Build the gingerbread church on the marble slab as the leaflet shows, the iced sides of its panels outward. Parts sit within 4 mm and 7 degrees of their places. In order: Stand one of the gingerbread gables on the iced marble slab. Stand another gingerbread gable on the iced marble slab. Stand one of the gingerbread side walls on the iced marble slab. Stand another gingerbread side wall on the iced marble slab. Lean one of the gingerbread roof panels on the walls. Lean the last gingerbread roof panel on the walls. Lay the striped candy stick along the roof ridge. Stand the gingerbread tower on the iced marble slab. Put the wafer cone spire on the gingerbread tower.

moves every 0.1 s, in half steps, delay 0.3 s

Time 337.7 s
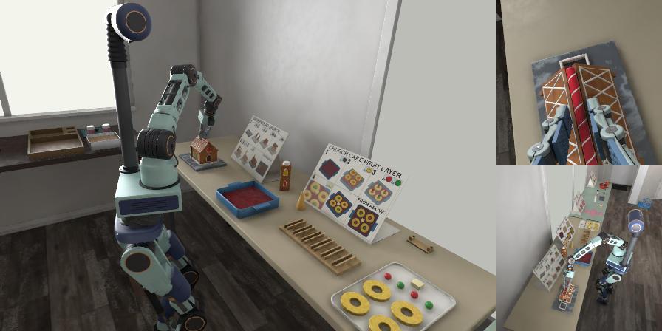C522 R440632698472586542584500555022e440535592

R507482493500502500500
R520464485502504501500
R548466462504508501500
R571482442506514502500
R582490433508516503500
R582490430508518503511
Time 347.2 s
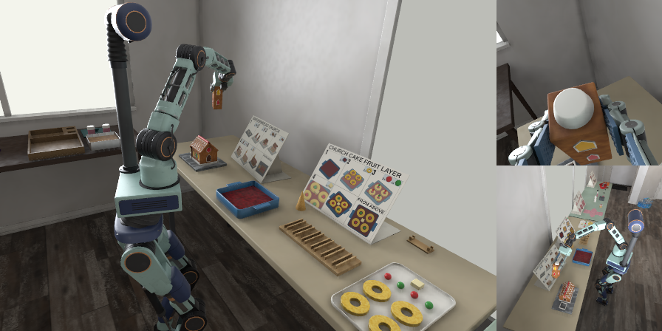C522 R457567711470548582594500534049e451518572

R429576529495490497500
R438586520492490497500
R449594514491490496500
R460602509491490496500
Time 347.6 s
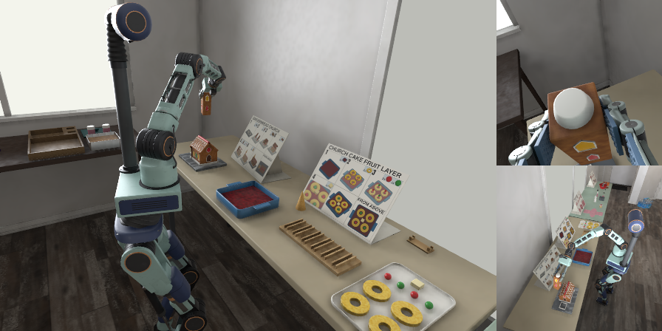C522 R439580720465553577591500541049e447526583

R468604505491490496500
R476606503491490496500
R483608500492490494500
R488608499493492495500
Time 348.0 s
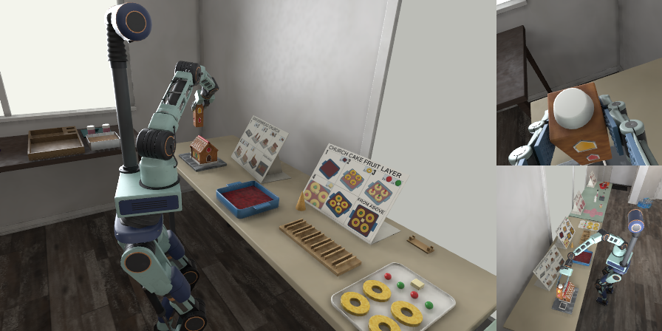C522 R428602723461559571588500548049e445536591

R491600499495494497500
R496580499
R498554499498500499500
R502528497498500499500
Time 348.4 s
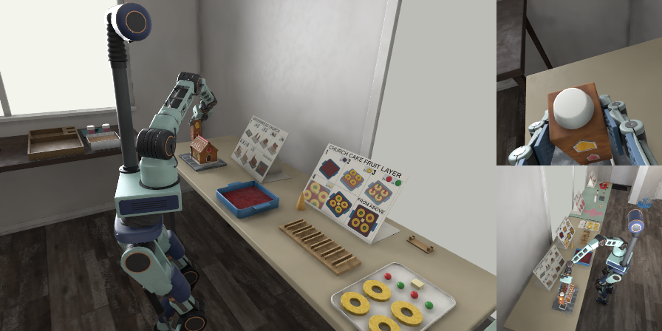C522 R425626723459565564584500554049e445548598

hold
hold
hold
hold
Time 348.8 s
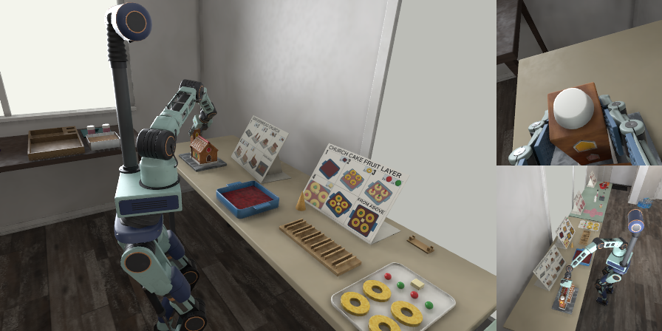C522 R424636723459566563584500555049e446552600

hold
R500502500
R499506497
R501508496499498502500
R502510497
R502510497
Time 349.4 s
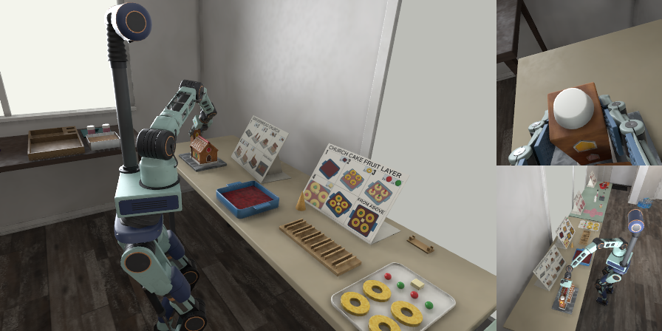C522 R424636723459566563584500555049e446552600

R501510498502500501500
R501510498
R500512500
R498510499
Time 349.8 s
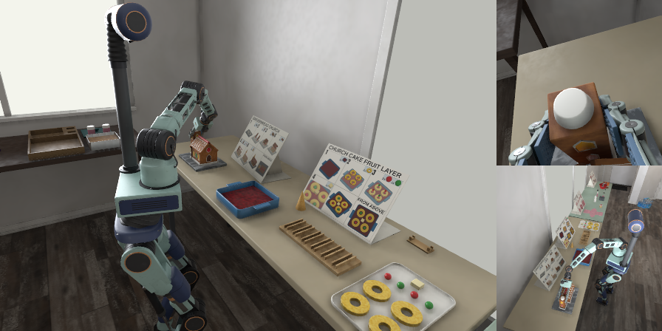C522 R425639722458565563583501555049e447554600

R498510499
R500512500
R500512500
R500508500
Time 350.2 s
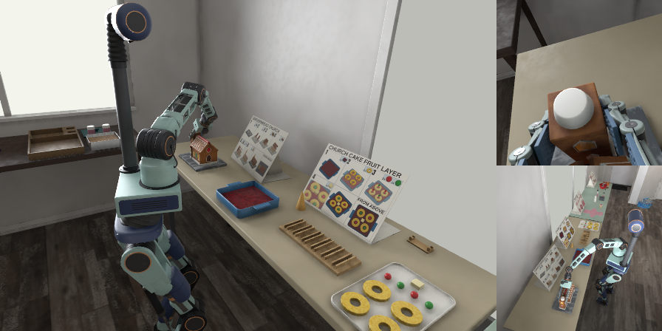C522 R425641722458565563583501555049e448555601

R500500500
hold
hold
hold
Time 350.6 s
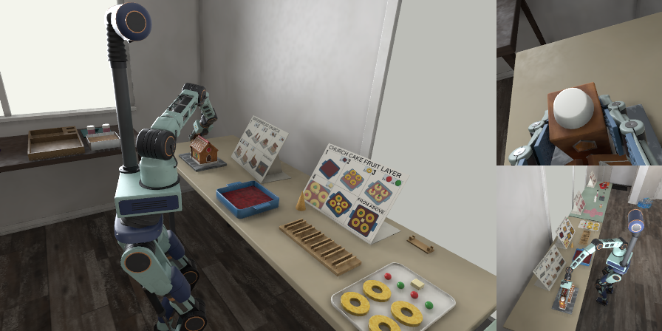C522 R425642722458565563583501555049e448556601

hold
hold
R500500500500500500521
hold
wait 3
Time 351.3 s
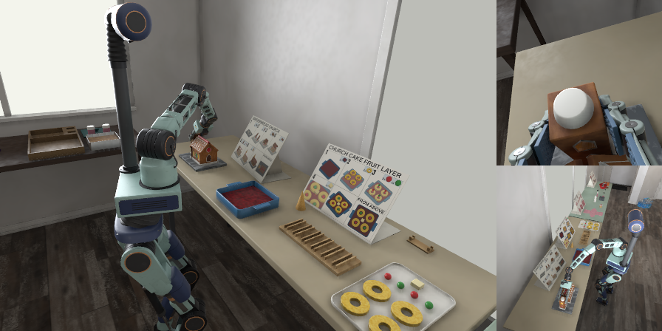C522 R425642722458565563583501555052e448556601

hold
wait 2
R508480488
R515462474
R522450469
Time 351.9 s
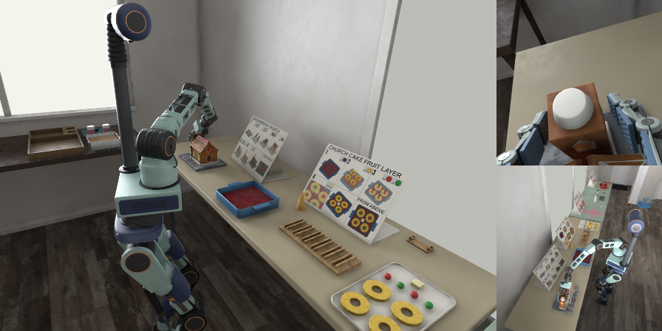C522 R425642722458565563583501555070e448556601

R521452466498500499500
R522454450497508498500
R526456430495520497500
R527464412495528497500
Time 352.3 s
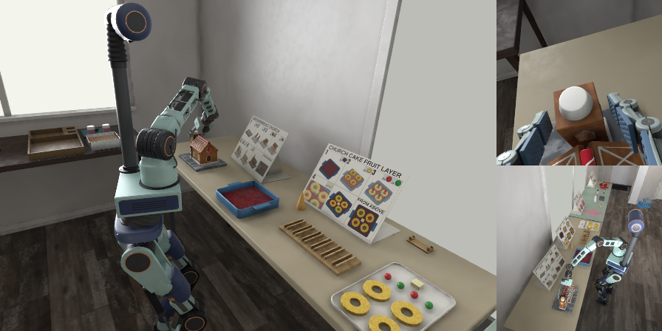C522 R428634717458565563583501555070e450545595

R528478403493534495497
R530490397492536497497
R531496398492536497500
R533502406492532497500
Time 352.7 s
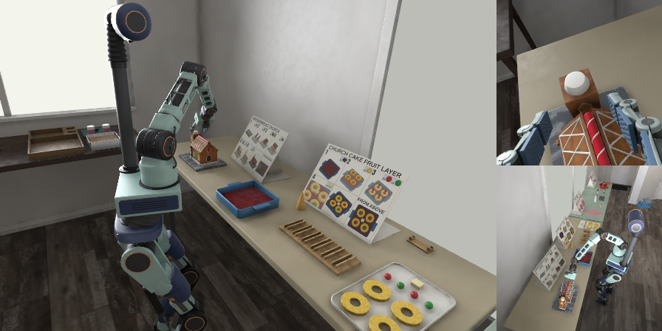C522 R434626701470568567591500541070e451525580

R531504417492528497500
R533504421494526498500
R538500417496530499500
R549496410496536499500
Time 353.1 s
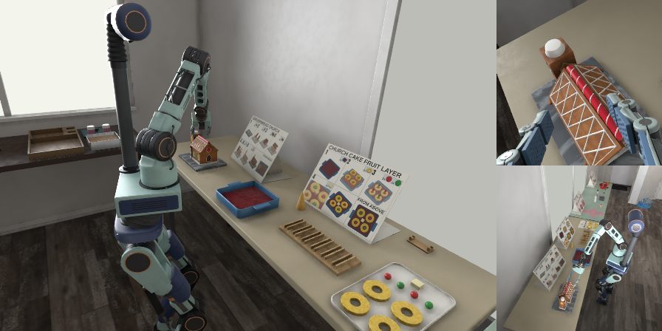C522 R441624680490572569599499516067e464518564

R559496407494538501500
R564494410494536501500
R570492415497538501500
R574492420498538499500
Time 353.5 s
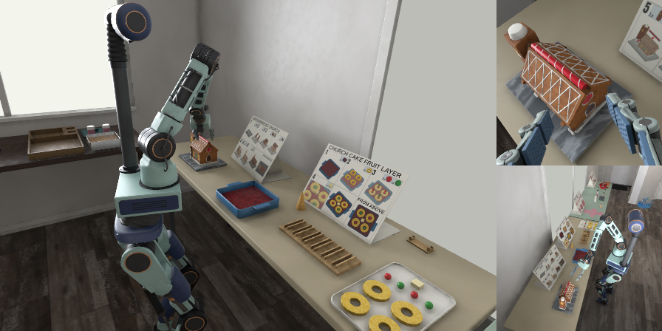C522 R451624662507574567600498492067e466512552

R579494421498538499500
R580494422498538499500
R581494425500538500500
R584494427500538500500
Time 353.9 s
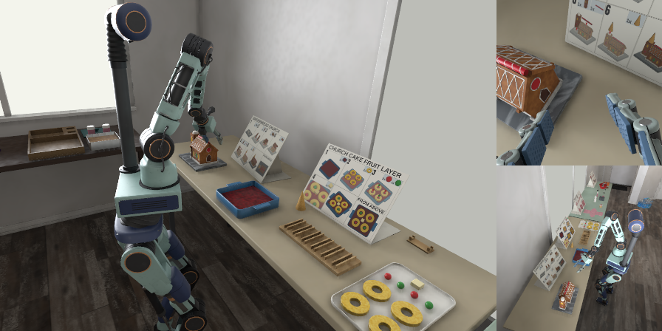C522 R466622643525575561594497465067e459505540

R586496428501538498500
R586498428502540497500
R587500429502538497500
R586504431503536495500
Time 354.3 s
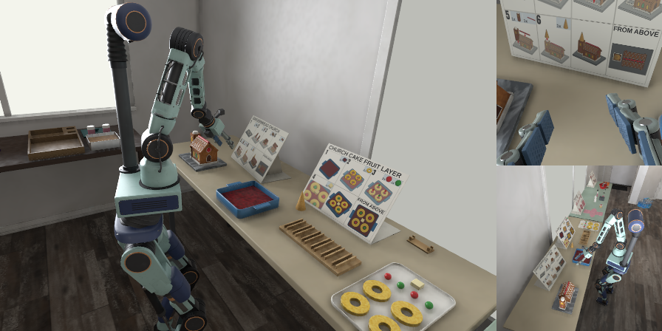C522 R484621627541575553581498441067e453501533

R586506431503538495500
R586510431503538495500
R585514432505538493500e548516497
R585518432504538491500e560522497
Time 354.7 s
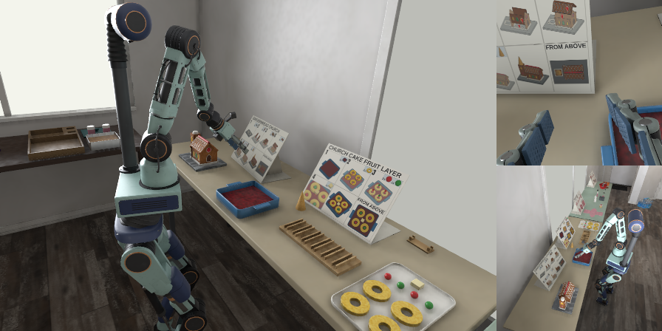C522 R503622611556572541561498421067e454501531

R584522434504536491500
R583524436504536491500
R583528436502536489500
R580532436502536489500
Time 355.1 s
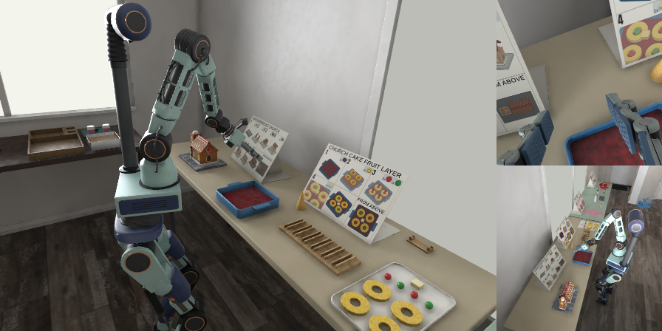C522 R522625597569568526537498407067e466505530

R580536441502536489500
R580542441501534491500
R576548446501530491500
R568548454500524493500
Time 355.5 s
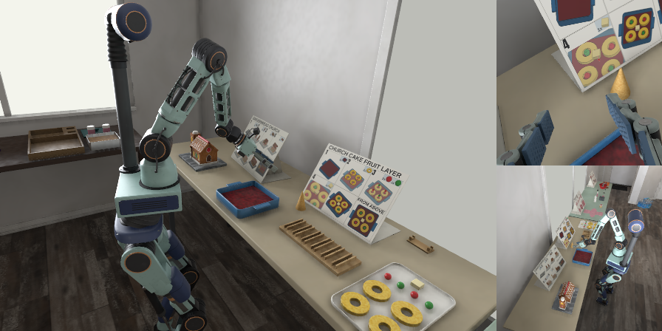C522 R540631583578563508510499401067e480514532

R551542472501514496500
R532532485499506497500
R513516495
R504504501
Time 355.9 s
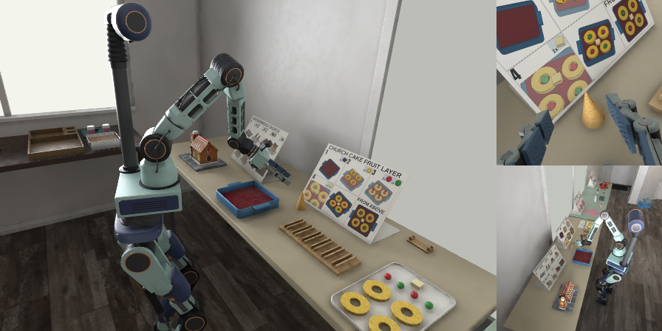C522 R556641572581558491489500401067e493526534

hold
hold
R507518500e517518497
R516538499
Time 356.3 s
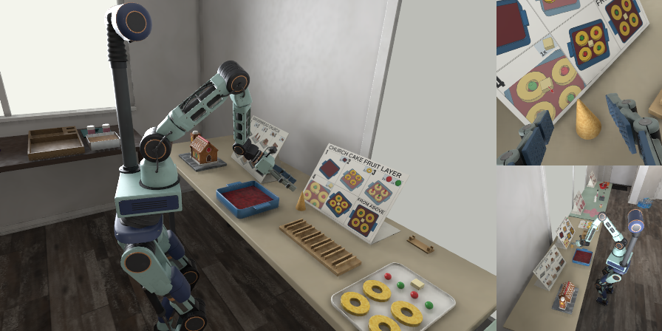C522 R559645571581558490488500401067e495528534

R521552498
R522552500
R524546500
R529538496501500498477
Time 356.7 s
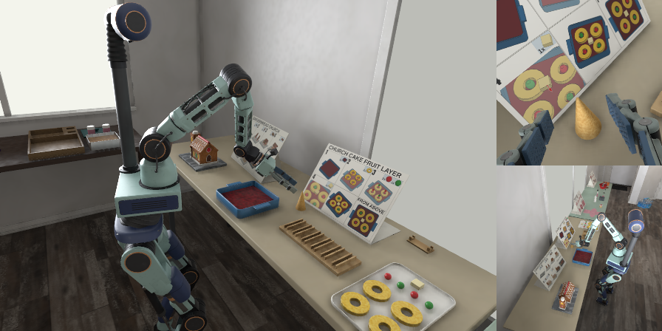C522 R562650570581558490488500401067e500534535

R527530496
R521522498
R511512498
hold
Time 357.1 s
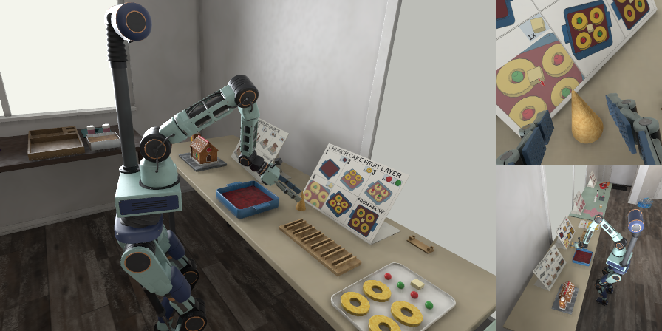C522 R568659570582557490488500401062e505543536

R500500500
R500500500502500501481
hold
hold
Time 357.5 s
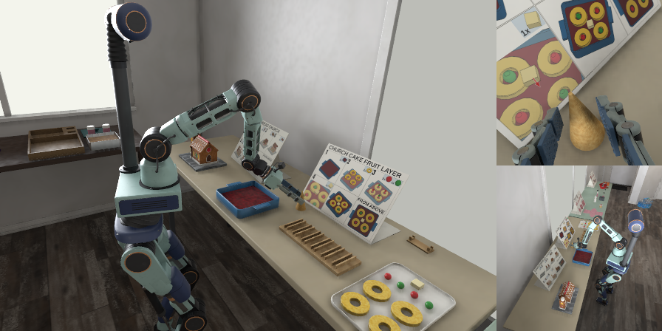C522 R570662570582557490488500401044e505544536

hold
hold
hold
hold
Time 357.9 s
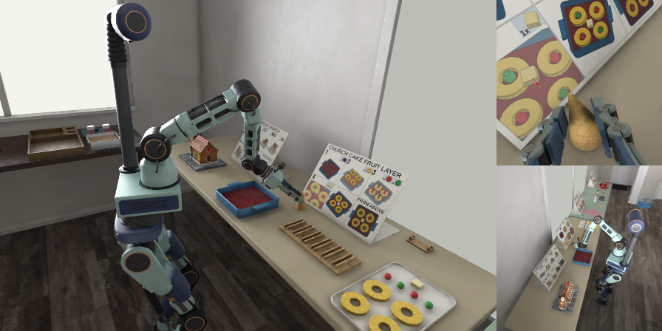C522 R570662570581557490488501401028e505544536

hold
R495476507
R490454518500498500500e480464498
R474446541498496499500e474462509
R460452562498494499500e473466522
R447456580500488500500
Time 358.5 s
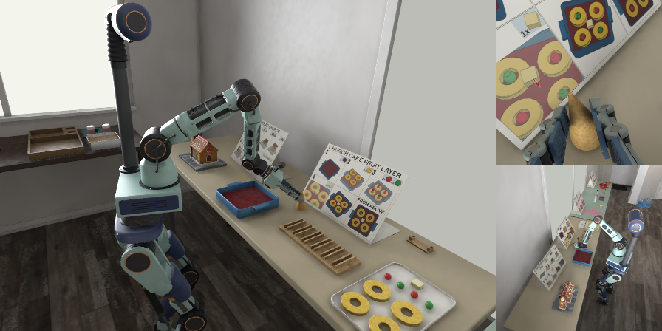C522 R569658571581557491488501401028e503540535

R445460584500484500500
R443464582500482500500
R443466582500482500500
R441466583500482500500e475480522
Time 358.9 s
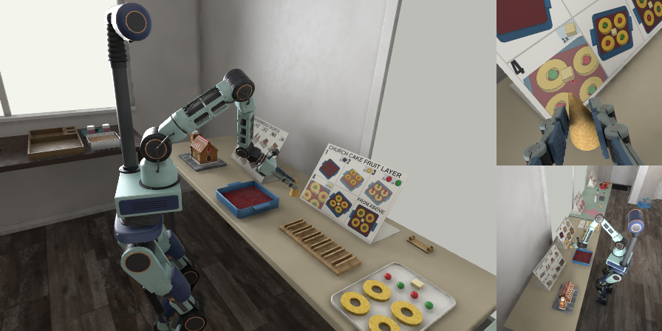C522 R560648585582557496495501400028e497533541

R436468582500480500500e476482520
R436468580500480500500e473482522
R434470578500480500500e471484524
R431472576500480500500e473486522
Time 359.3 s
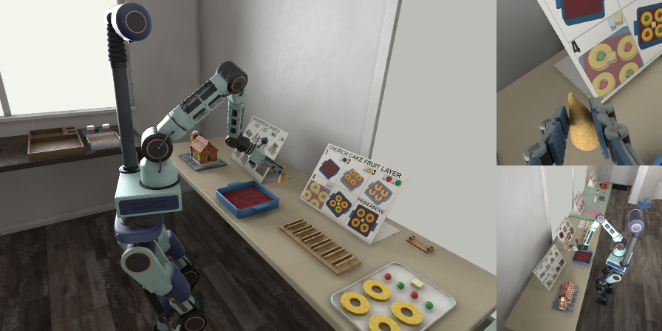C522 R546640603582557508509501400028e491528547

R426474576500480500500e474486524
R424474572500480500500e474488524
R423474571500480500500e474490524
R421478569500480500500
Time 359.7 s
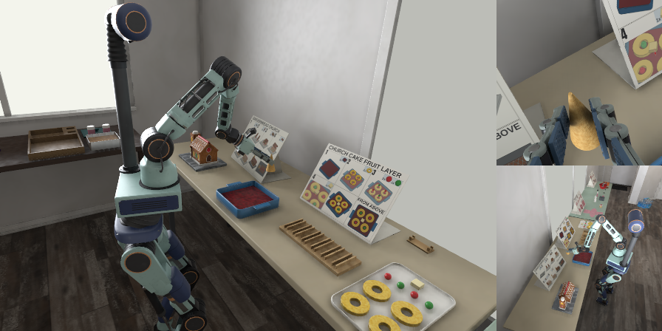C522 R531634619580557520524500403028e485525552

R419480568500480500500
R419480568500482500500
R421480569502482501500
R420482571502480501500e482504526
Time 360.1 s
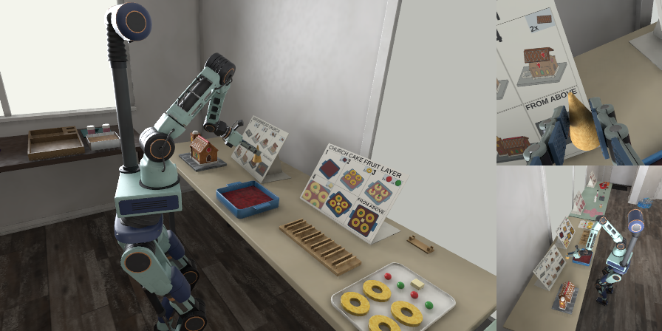C522 R514629635576557531538500408028e479523558

R421484569500480500500e484508528
R422484571500480500500e482508529
R420484574500478500500e481510531
R423484573500480500500
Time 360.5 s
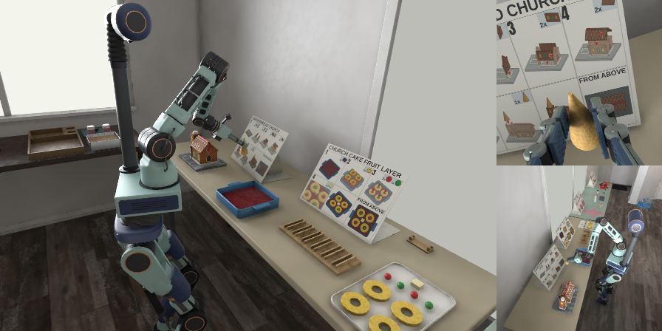C522 R496625649570557542551500414028e474524564

R423484573502480501500
R422486575502480501500
R425486574500480500500e482518534
R424486576500480500500e482522534
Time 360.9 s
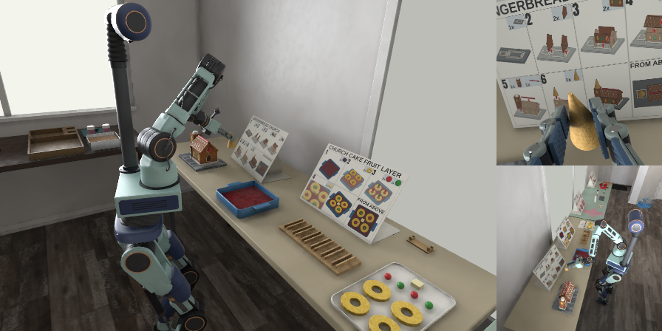C522 R479621665564558551563500422028e469526571

R425486574502480501500e479522534
R425486574503482499500e475524536
R425486574503484499500e470528540
R425488577500488500500e464534546
